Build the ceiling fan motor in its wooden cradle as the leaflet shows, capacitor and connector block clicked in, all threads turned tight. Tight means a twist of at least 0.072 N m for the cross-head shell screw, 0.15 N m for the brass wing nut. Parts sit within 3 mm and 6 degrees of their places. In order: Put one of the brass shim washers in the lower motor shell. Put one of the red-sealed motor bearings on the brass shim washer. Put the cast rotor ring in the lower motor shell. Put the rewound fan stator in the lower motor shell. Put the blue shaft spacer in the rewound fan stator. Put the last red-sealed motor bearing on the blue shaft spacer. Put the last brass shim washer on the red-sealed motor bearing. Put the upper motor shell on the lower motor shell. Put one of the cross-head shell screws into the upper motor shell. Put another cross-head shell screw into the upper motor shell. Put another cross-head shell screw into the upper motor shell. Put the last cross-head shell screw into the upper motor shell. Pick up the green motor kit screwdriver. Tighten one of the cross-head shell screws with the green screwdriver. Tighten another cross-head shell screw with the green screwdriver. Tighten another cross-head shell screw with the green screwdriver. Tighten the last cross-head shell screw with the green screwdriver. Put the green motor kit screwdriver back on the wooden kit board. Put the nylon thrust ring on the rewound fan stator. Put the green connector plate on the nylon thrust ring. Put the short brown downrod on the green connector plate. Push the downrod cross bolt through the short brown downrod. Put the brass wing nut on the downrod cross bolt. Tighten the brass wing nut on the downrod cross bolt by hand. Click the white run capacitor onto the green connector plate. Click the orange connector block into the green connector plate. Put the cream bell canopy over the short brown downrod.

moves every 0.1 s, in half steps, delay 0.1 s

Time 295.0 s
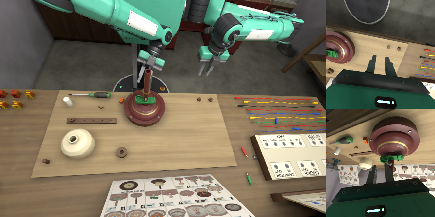C559 R489634357468576443594519472016e436545350 L563622371499600499600501509026e646578410

R397538472516576460500
R403546473514576458500
R407550475514578458500
R411552475516578460500
R416554474516576460500e347566547
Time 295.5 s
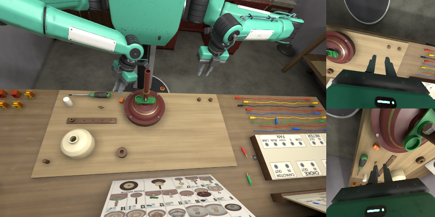C559 R464647349473594479554497416016e392561351 L562622371499600500600501509026e646578410

R417556473513576459500e353566562
R429552476512568465500e380560563
R443546482511556470500
R466534490507538478500
R484522494504522488500
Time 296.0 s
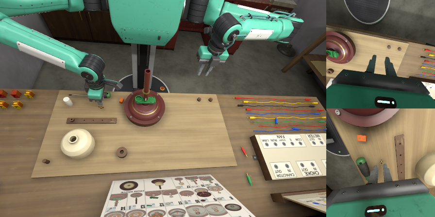C559 R447660344498600499499499400016e363576366 L562622371499600500600501509026e646578410

R496510498501510494500
hold
hold
R500498503
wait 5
R501498502
hold
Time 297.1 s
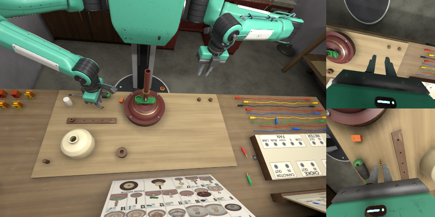C559 R447662343500600500494500400016e361577367 L562622370500600500600501509026e646578410

hold
hold
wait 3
R498516501500502500500
R497532502500504500500
R497530502500504500500
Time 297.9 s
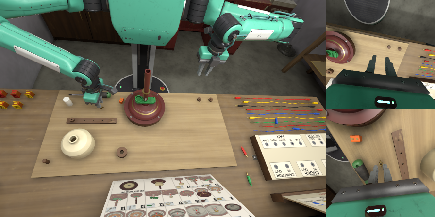C559 R447665343500600500493500400016e362579366 L562622371499600500600501509026e646578410

R498518501
R498510501
hold
hold
R500498500500502500484
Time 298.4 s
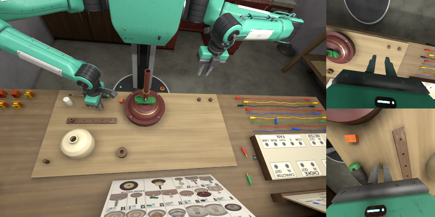C559 R447668343500600500492500400016e362580366 L562622370500600500600501509026e646578410

hold
R500498503
hold
hold
hold
R502472503508496487500
